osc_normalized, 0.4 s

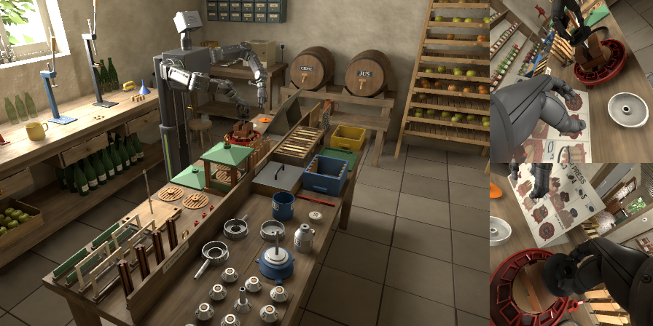R 425 11 194, 1 0 -100, 86 51 0, 32, tips 13 16 104, 21 60 105, 6 60 105, -8 36 47, -18 35 43. L 432 244 179, 0 0 -100, -48 88 0, 47, tips 12 -9 105, 20 -68 105, 5 -69 106, -8 -34 56, -18 -33 50. Base. Camera 1334 -1715 907, -41 78 -47, 89 46 -2

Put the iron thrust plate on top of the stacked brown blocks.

[0.001, 0.002, -0.141, 0.000, 0.000, 0.000, 0.57, 0.000, 0.000, 0.000, 0.000, 0.000, 0.000, 0.000, 0.000, 0.000, 0.000, 0.000, 0.000, 0.000, 0.000, 0.000, 0.000, 0.000, 0.000, 0.000, 0.000, 0.000, -0.17, 0.000, 0.000, 0.000, 0.000, 0.000, 0.000, 0.000, 0.000, 0.000, 0.000, 0.000, 0.000, 0.000, 0.000, 0.000, 0.000, 0.000, 0.000]
